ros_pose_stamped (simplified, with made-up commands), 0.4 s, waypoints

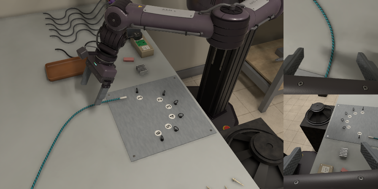R 392 -109 1063, -13 80 -58, 99 13 -3, 110. L 668 73 880, 47 0 -88, 1 -100 0, 99. Camera 853 658 1493, -38 -57 -73, -85 53 2
right_pose: {position: {x: 0.3922, y: -0.1092, z: 1.0635}, orientation: {x: -0.591, y: -0.665, z: -0.290, w: 0.353}}
right_gripper: {position: 0.1100}
left_pose: {position: {x: 0.6683, y: 0.0726, z: 0.8796}, orientation: {x: -0.970, y: -0.003, z: -0.243, w: 0.001}}
left_gripper: {position: 0.0987}

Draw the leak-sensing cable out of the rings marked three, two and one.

right_pose: {position: {x: 0.3920, y: -0.1091, z: 1.0635}, orientation: {x: -0.592, y: -0.665, z: -0.290, w: 0.352}}
left_pose: {position: {x: 0.6255, y: 0.0837, z: 0.9300}, orientation: {x: -0.970, y: 0.013, z: -0.244, w: -0.002}}
left_gripper: {position: 0.1099}
